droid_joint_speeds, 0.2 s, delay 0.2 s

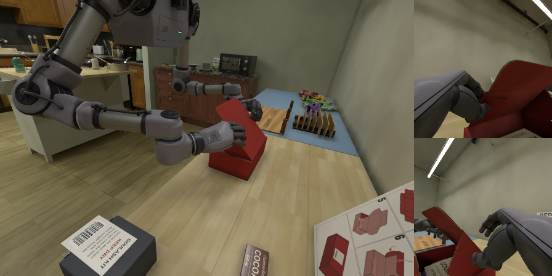R joints -25 33 117 122 -33 -60, 371 -165 981, 30 81 -50, 74 13 66, 45, tips 15 18 124, 23 77 125, 5 77 125, -13 77 122, -34 77 109. L joints -13 10 112 94 -50 -46, 417 80 978, 22 -85 -49, -71 21 -68, 0, tips 16 -39 124, 21 -52 123, 5 -53 122, -11 -52 121, -30 -54 109. Torso joints 554. Base. Camera 445 -723 1241, -24 87 -44, 95 30 7

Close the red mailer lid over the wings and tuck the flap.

[0.04, -0.50, 0.10, -0.80, -0.18, 0.43, 0.70, 0.002, 0.055, -0.009, -0.004, -0.021, -0.003, 0.000, -0.005, 0.000, 0.001, -0.020, 0.000, 0.001, -0.011, 0.000, -0.01, 0.00, 0.01, 0.00, 0.00, 0.00, 1.00, -0.003, 0.008, 0.005, 0.000, -0.005, 0.002, 0.000, 0.000, 0.000, 0.000, 0.000, 0.000, 0.000, 0.000, 0.000, 0.000, 0.000, 0.000, 0.00]
